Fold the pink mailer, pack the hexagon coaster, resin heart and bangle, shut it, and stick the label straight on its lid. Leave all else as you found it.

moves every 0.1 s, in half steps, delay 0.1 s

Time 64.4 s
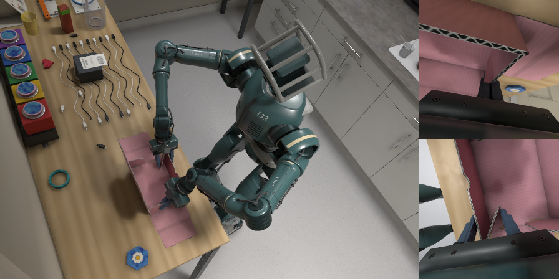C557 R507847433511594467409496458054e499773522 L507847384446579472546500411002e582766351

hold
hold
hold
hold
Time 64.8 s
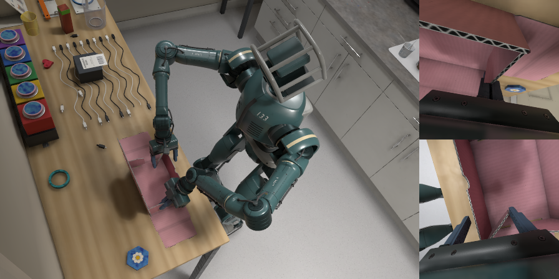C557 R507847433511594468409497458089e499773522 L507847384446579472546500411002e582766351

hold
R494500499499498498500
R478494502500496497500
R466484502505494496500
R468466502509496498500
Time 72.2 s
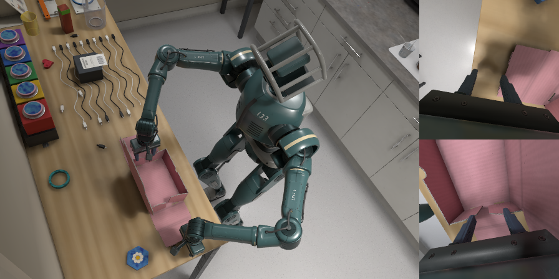C557 R486837434499600498411498455061e500763507 L537852346499600500454500589050e609774339

L493524508
L491510512
L493502511
L495502509
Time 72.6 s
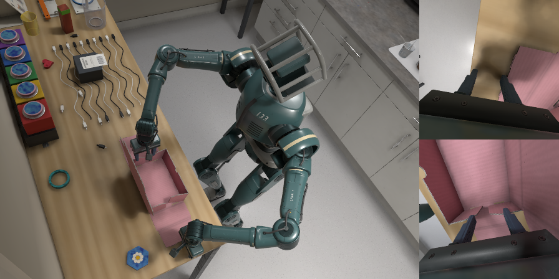C557 R486837434499600498411498455061e500763507 L537856346499600500454500589051e607776339

L495494509505500503500
L493486511513500507500
L491482512525500513500
L490484513538502519500
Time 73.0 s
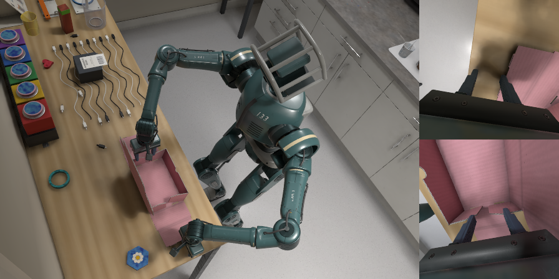C557 R486837435499600499411498455061e500763507 L536855347498600504454496589049e608776339

L486484518545502525500
L484482522549500527500
L481482528548500529500
L479480532540500525500
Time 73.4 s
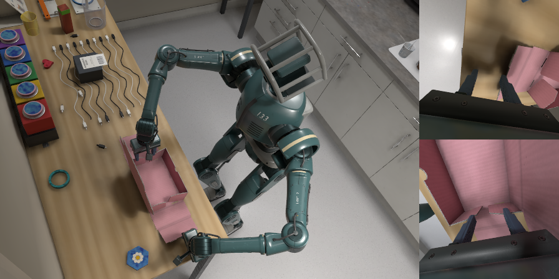C557 R486837435499600499411498455061e500763507 L535851350483593534458462582049e616779338

L479470534521496517500e514500499
L480456533500494510500e518478496
L483444531482490506500
L485446527471490502500
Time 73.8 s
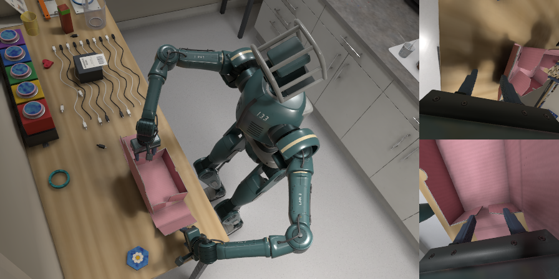C557 R486837435499600499411498455061e500763507 L531845356470583547462444574050e620779337

L490464516478494502500
hold
hold
hold
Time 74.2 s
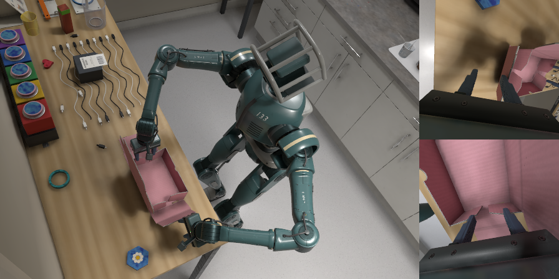C557 R486837435499600499411498455061e500764507 L530837360467588533460455579050e622774337

hold
L489494524505496506500
L479490547513494513500
L475498555525498519500
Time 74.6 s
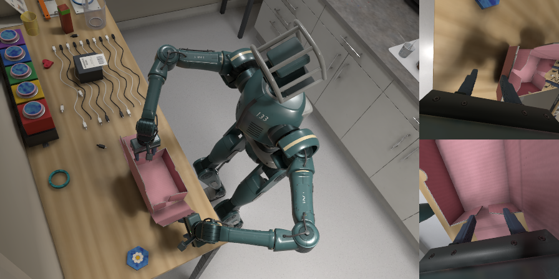C557 R486837435499600499411498455061e500764507 L529836362464587534460453578050e622775337

L471510553534500521500
L468522553539500520500
L464524558535500518500
L466514557
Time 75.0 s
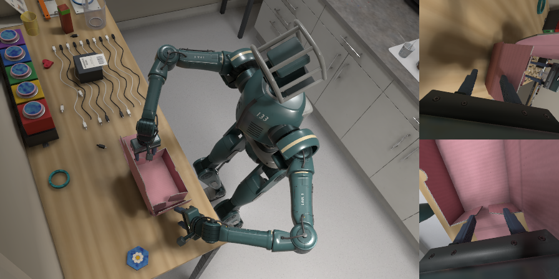C557 R486837435499600499411498455061e500764507 L523837374453571553467431564050e622780337

L467500559500500500500
L468496556485500491500e447474504
L470498552473500485500e434456506
L475504543460500478500e419440513
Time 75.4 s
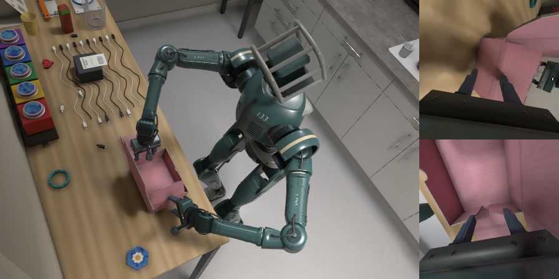C557 R486837435499600499411498455061e500763507 L517839386452568555468428561050e614781338

L479512532451500473500
L487518515447498471500
L494524505447498471500
L493534495449496477500
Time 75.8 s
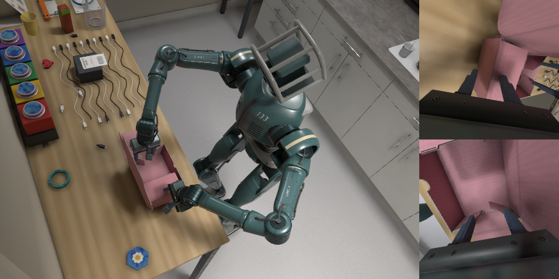C557 R485837435497600499411497455063e500763507 L513839393465589529459457581050e597769343

L488548491450496485500
L475562484452494497500
L465576474452494507500
L459588464460492514500
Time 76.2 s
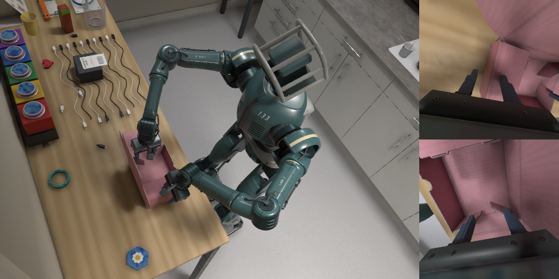C557 R486837435497600499411497455063e500764507 L512837393469595498456488589050e584761351

R491508495502500499500 L491510495502500499500
L491508495499500498500
hold
hold
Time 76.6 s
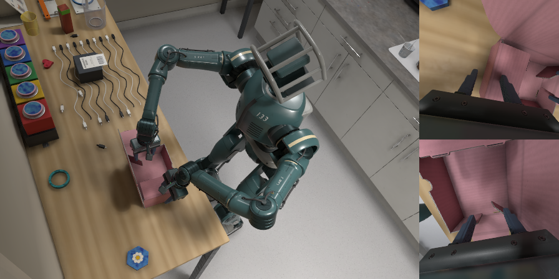C557 R485837435496600499411496455062e501763507 L509837392466594496457488589050e584761351

R501508502
hold
R501508502500500497530 L499512498
L500516497
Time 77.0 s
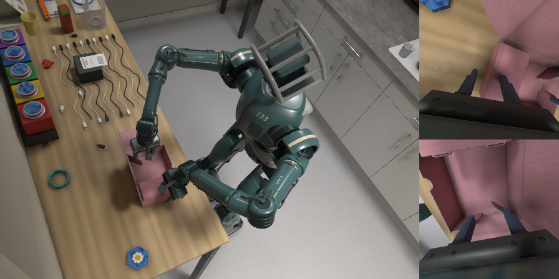C557 R485837435497600499411496455062e500763507 L509837392466594495456489589050e583760351

R500502500 L500520497
R498488501
R496478508502502496500
R497476522501508494500
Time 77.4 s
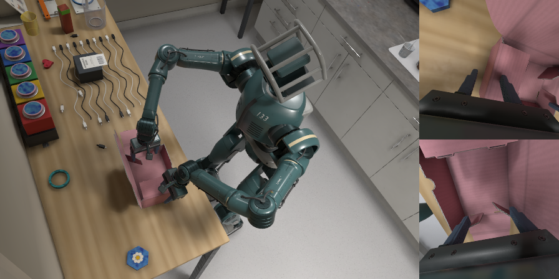C557 R485836435497600499411497455092e501763507 L509837393465594495456489589050e583760351

R499486531501512494500
R498492530502510496500
R498498520502506496500
R497502510
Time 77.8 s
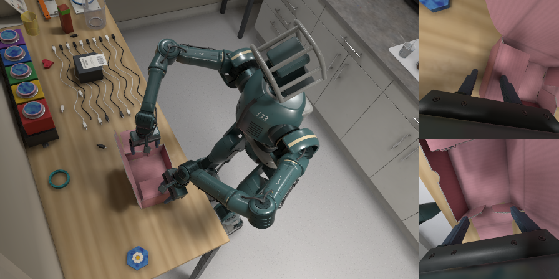C557 R485832441500600500408500461092e500761512 L509837393465594495456489589050e583760351

R498504504502502499500
hold
R499502498
hold
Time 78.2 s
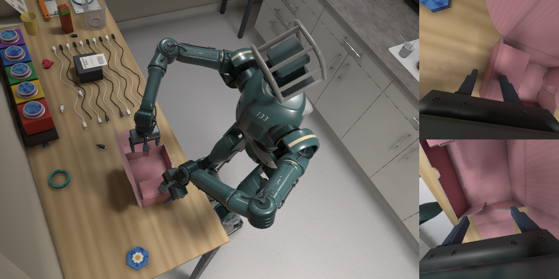C557 R485832442501600500407501463092e500761513 L509837393465594495456489589050e583760351

hold
R496502498
R496504498
hold
hold
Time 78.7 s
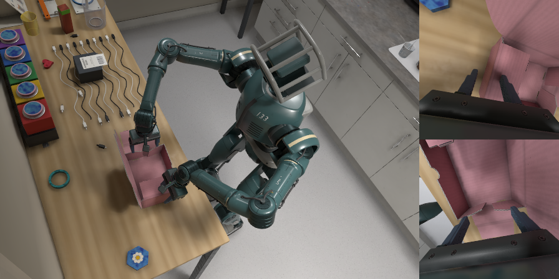C557 R485832442501600500407501463092e500761513 L509837393465594495456489589050e583760351

hold
R499512498498498501500 L500520497498500497508
R500522497
R500524500
R499522498
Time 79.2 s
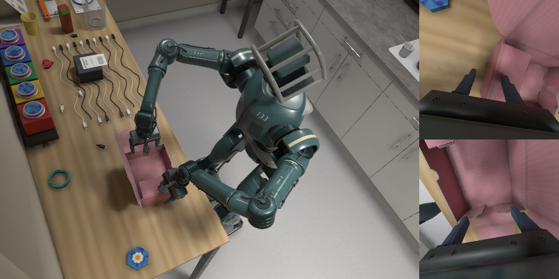C557 R485834442501600500408501462092e500762513 L509837393465594495457489589057e583761351

R497520500
R498520501500498500500 L502518496499500496500
R498520501 L501512492515506496500
R498520501 L505508486534514498500
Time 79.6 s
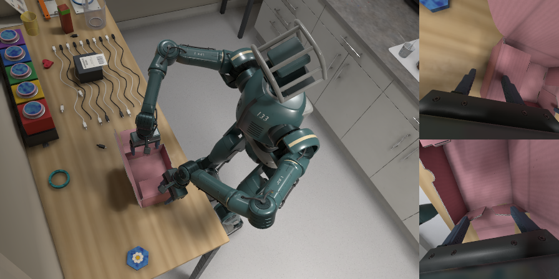C557 R485836441499600499408499462092e500763513 L509837393465594495457488589058e584761351

L508506481552514505500
L511506476561510510500
L515506468561506513500
L517502456554504514500
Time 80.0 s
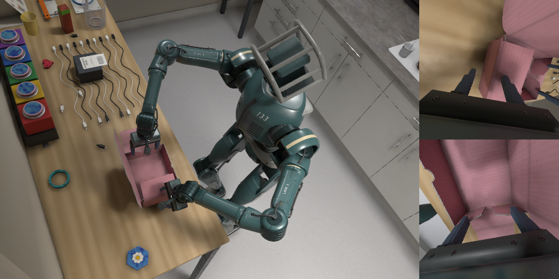C557 R485836441498600499408498461091e500763513 L511838390463588531465456583058e597770343

L519496447533502510500
L522492440
L524488440490500497500
L522490444480500490500
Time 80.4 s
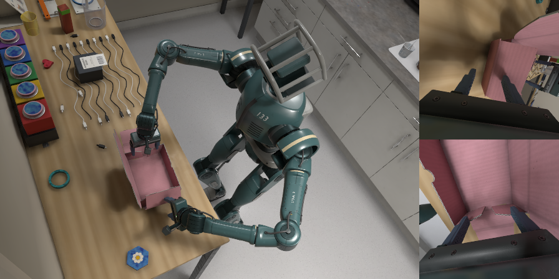C557 R485836441498600499408498461091e500763513 L515837379459574553470434569058e610779339

L512494467485500491500
hold
hold
hold
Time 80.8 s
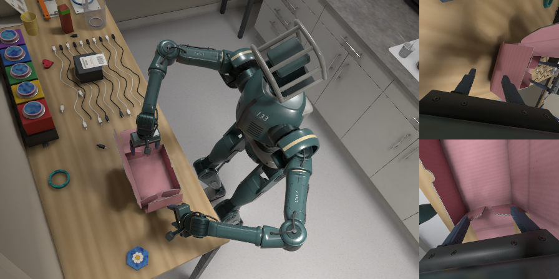C557 R485836441498600499408498461091e500763513 L518835372462581545468442575058e612776338

R499524506502502496463
R498526507
R497528510
R497528510
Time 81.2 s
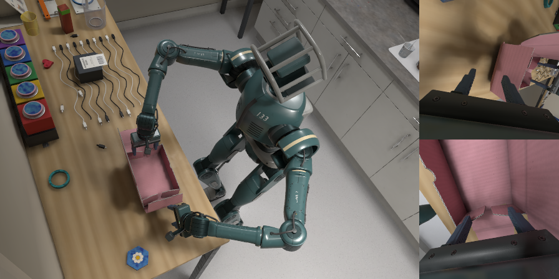C557 R485837441498600498408497462076e500763513 L518835372462581545468443575058e612776338

hold
hold
hold
R497522505503500498508 L488500517512502506500
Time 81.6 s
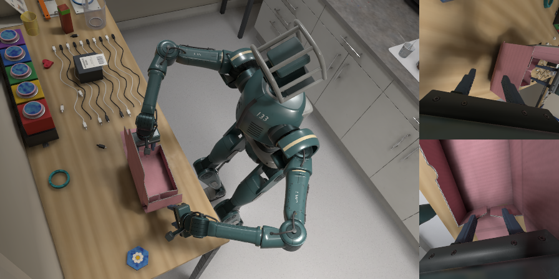C557 R485838442499600499408499462056e500764513 L518835372462581545468442575058e612776338

L478500533523502513500e494518502
R497526505 L474504541527502512500e492522503
R498530504 L475508545524500511500
L472508552515500506500
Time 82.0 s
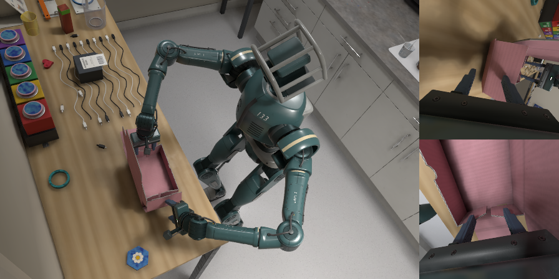C557 R485838442499600499408499462061e500763513 L515835379457570558473429565058e611779339

L472508555
L472510552491500495500
L478514543479500489500
L482512535473500488500
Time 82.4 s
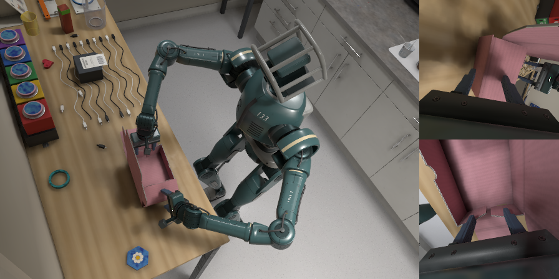C557 R485838442499600500408499462061e500763513 L510837391457570557473430566058e605781340

L486510524473500488500
L491508512483500491500
hold
L497504500499500498500
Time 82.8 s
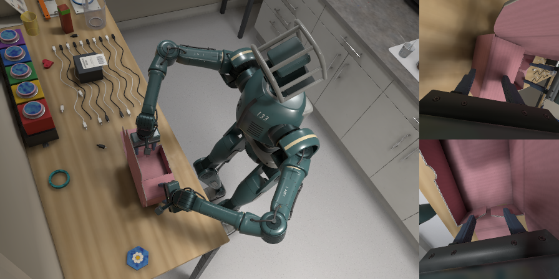C557 R485838442499600499408499462061e500763513 L508838395462581546469443576058e596774343

hold
L497504500
L497504500497500500500
L496510501484502492500
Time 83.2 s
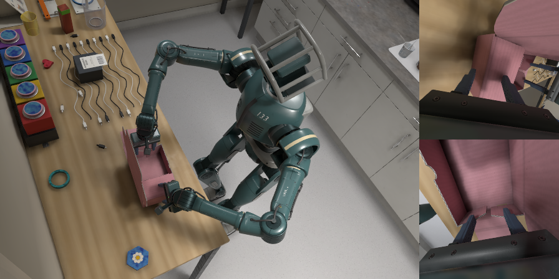C557 R485838442499600500408499462061e500763513 L508838395462581545469443576058e596774343

L492516503470502485500
L492520503461502482500e438452534
L493520498458500482500
L493520495458498485500
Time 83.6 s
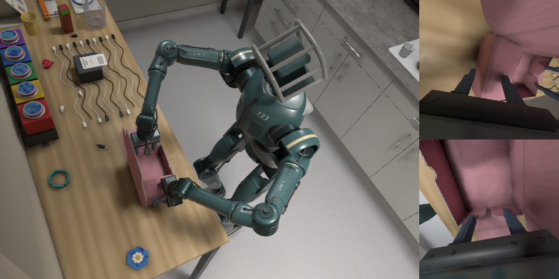C557 R485838442499600499408499462061e500763513 L507840396471592526466465587058e588767347

L491522495460496491500
L487520493465498497500
L485518494473498501500
L488514494484498502500
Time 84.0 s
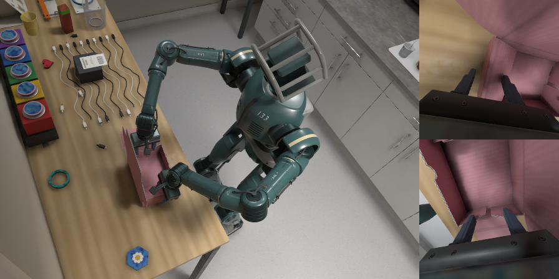C557 R485838442499600499408499462061e500763513 L506844395475597499463491593058e577760356

hold
hold
hold
L487514493491500507500
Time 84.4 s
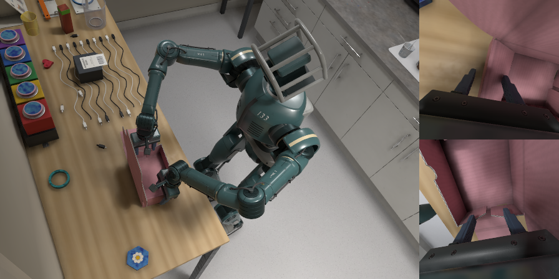C557 R485838442499600499408499462061e500763513 L505845395473596495463495593058e575759358

L475524487481500515500
L464528483480498523500
L458526479485498527500
L468522479490500520500
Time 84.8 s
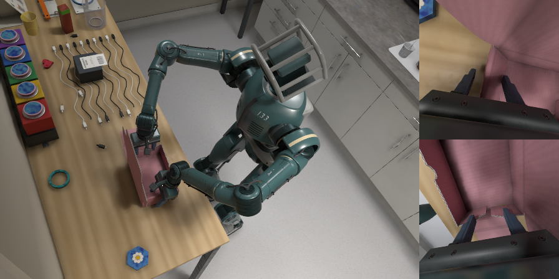C557 R485838442499600499408499462061e500763513 L500848393461591484462500593058e572760360

L481518482494500512500e498506501
L490512487
L495506494498500501500
L496504498
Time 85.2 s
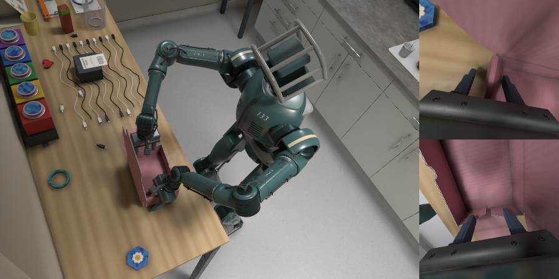C557 R485838442499600499408499462061e500763513 L497851390454587481463500593058e572762360

hold
L497504500500500500460
L496504498500500500460
L498506497499500498460
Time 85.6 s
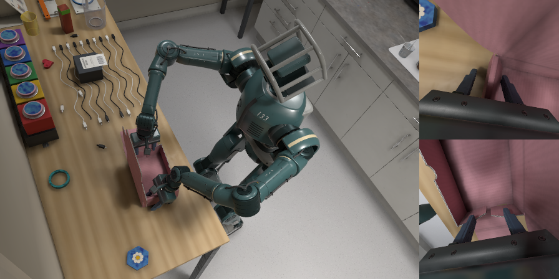C557 R485838442499600499408499462061e500763513 L497851390453586481463500593050e572763360

L498504494499500498460
L502502486499498498462
hold
R499530506 L500502484
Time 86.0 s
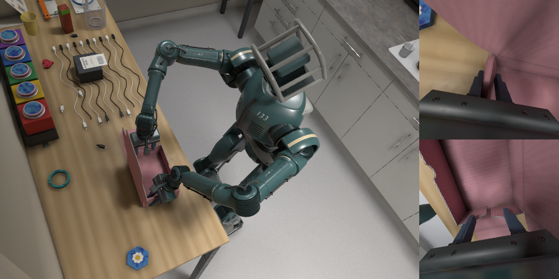C557 R485838442499600499408499462062e500763513 L497851391453586483463499593021e572763360

hold
hold
hold
hold
L496510498
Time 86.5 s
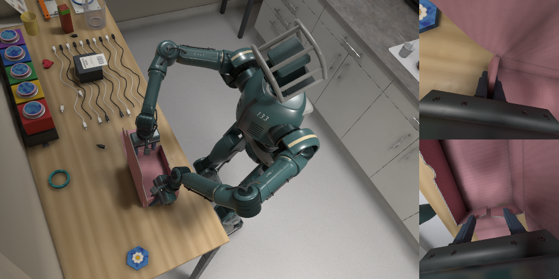C557 R485838442499600499408499462061e500763513 L497851389453586481463500593009e572762360

L496516498
L495522497
L493528498
L492534496
L492538496e496528501
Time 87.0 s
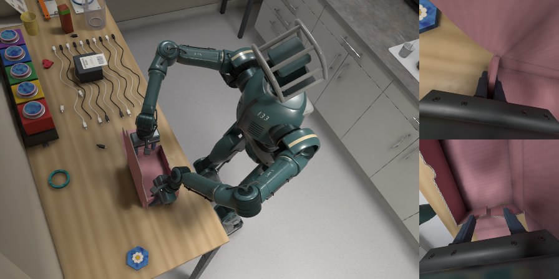C557 R485838442499600499408498462061e500764513 L497851389453586481463500593009e572763360

Le496528501
hold
hold
hold
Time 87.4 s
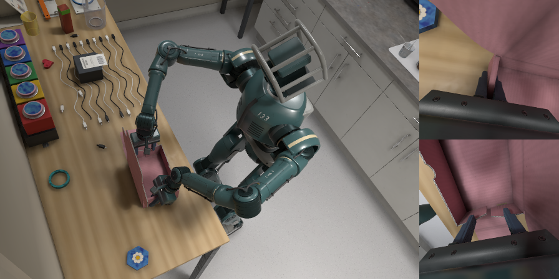C557 R485838442499600499408498462061e500764513 L497851389453586481463501593009e572764360

L492534496502500499507
hold
L492536496502500499507
L491534495
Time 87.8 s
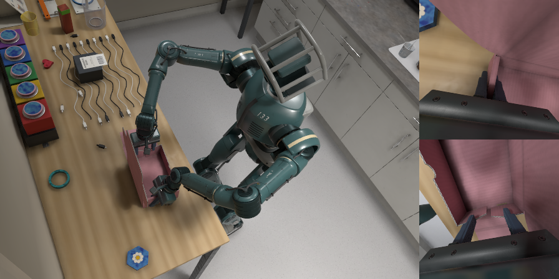C557 R485838442499600499408499462061e500764513 L497852389454587481463500593010e572764360

L488534494
L488534494
L488534494
hold
